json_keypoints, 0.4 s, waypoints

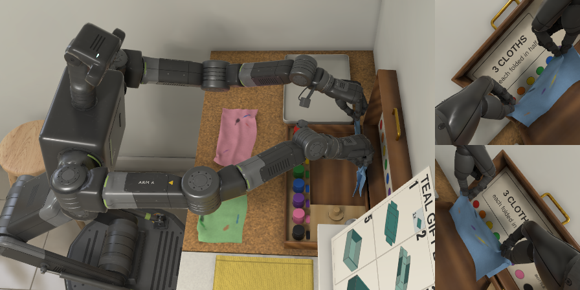R 808 -8 142, 38 0 -93, 82 46 34, 0, tips 14 39 125, 23 48 125, 7 51 126, -10 43 56, -22 42 51. L 804 171 141, 38 0 -93, -90 24 -37, 0, tips 15 -38 125, 25 -48 125, 7 -50 126, -10 -43 56, -22 -42 51. Base. Camera 602 -1018 1433, -12 63 -77, 99 9 -8
{"right": {"points": [762.7, -7.1, 252.8, 799.9, -12.2, 138.4, 816.4, -3.1, 145.1], "thumb": [14.2, 38.6, 125.5], "index": [23.1, 48.0, 125.0], "middle": [6.8, 51.4, 125.8], "ring": [-10.0, 43.2, 56.0], "little": [-21.9, 41.6, 50.8]}, "left": {"points": [758.8, 170.7, 252.2, 795.1, 173.7, 137.4, 813.2, 168.9, 144.8], "thumb": [15.2, -38.0, 125.4], "index": [25.2, -47.8, 124.8], "middle": [7.0, -49.9, 126.2], "ring": [-10.5, -43.2, 55.5], "little": [-22.0, -41.8, 50.8]}, "base": [0.0, 0.0, 0.000]}

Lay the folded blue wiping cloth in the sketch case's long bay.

{"right": {"points": [706.6, -8.8, 192.7, 725.6, -13.9, 73.9, 742.9, -4.8, 78.0], "thumb": [16.5, 55.7, 119.9], "index": [21.6, 42.9, 123.0], "middle": [5.4, 45.1, 123.1], "ring": [-10.1, 43.5, 55.9], "little": [-21.4, 41.5, 51.3]}, "left": {"points": [703.9, 170.2, 191.5, 721.8, 173.1, 72.5, 740.7, 168.4, 76.9], "thumb": [16.4, -54.2, 120.0], "index": [22.1, -41.1, 122.0], "middle": [5.8, -42.5, 122.5], "ring": [-10.7, -43.5, 55.3], "little": [-21.4, -41.3, 51.4]}}
